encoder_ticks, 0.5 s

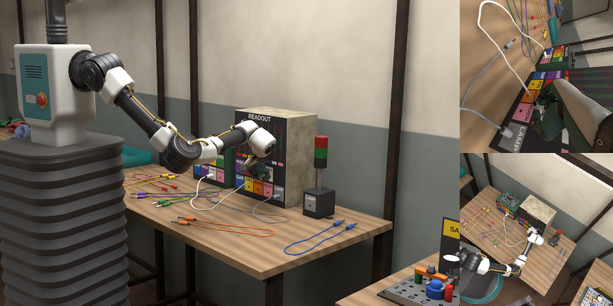R joints 12 43 86 77 -62 -97, 521 -422 946, 57 -15 -81, 25 97 0, 2, tips 15 34 107, 19 57 108, 7 45 63, -10 43 56, -22 42 51. Torso joints 457. Base. Camera -1027 -1400 1435, 79 57 -21, 59 -81 0
2189,2540,3028,2919,1341,946,2,15,34,107,19,57,108,7,45,63,-10,43,56,-22,42,51,457,0,0,2048

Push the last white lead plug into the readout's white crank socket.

2088,2569,3076,3009,1564,781,0,16,49,98,22,41,97,7,45,62,-11,43,55,-21,42,51,457,0,0,2048
